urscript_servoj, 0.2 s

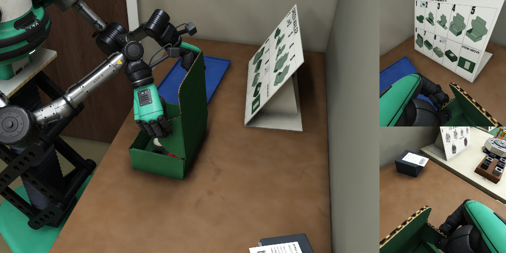R joints 54 22 -48 97 16 -110 117, 569 -122 965, 29 25 -92, 34 -93 -15, 0, tips 14 39 124, 18 51 126, 4 51 124, -12 50 121, -27 49 109. L joints 43 6 -30 96 -9 -112 99, 570 123 969, 29 -25 -93, -33 -93 15, 0, tips 16 -40 124, 25 -53 125, 7 -52 124, -10 -43 56, -22 -42 51. Torso joints 288. Base. Camera 880 -891 1656, -24 73 -64, 95 31 0
servoj([0.9437, 0.3856, -0.8427, 1.6935, 0.2735, -1.9227, 2.0429]) # right
rq_move(255) # right
set_thumb([0.014, 0.039, 0.124]) # right
set_index([0.018, 0.051, 0.126]) # right
set_middle([0.004, 0.051, 0.124]) # right
set_ring([-0.012, 0.050, 0.121]) # right
set_little([-0.027, 0.049, 0.109]) # right
servoj([0.7423, 0.1125, -0.5149, 1.6780, -0.1517, -1.9604, 1.7200]) # left
rq_move(255) # left
set_thumb([0.016, -0.040, 0.124]) # left
set_index([0.025, -0.053, 0.125]) # left
set_middle([0.007, -0.052, 0.124]) # left
set_ring([-0.010, -0.043, 0.056]) # left
set_little([-0.022, -0.042, 0.051]) # left
set_torso([0.288])
set_base([0.000, 0.000, 0.0000])

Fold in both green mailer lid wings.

servoj([0.9180, 0.3277, -0.7927, 1.6684, 0.2449, -1.9695, 2.1908]) # right
set_thumb([0.018, 0.067, 0.111]) # right
set_index([0.020, 0.034, 0.119]) # right
set_middle([0.004, 0.048, 0.123]) # right
set_ring([-0.012, 0.046, 0.120]) # right
servoj([0.7262, 0.0471, -0.4804, 1.6584, -0.2000, -1.9910, 1.8631]) # left
set_thumb([0.018, -0.067, 0.112]) # left
set_index([0.021, -0.042, 0.120]) # left
set_middle([0.005, -0.037, 0.116]) # left
set_little([-0.021, -0.042, 0.051]) # left
set_base([0.000, 0.000, -0.0001])
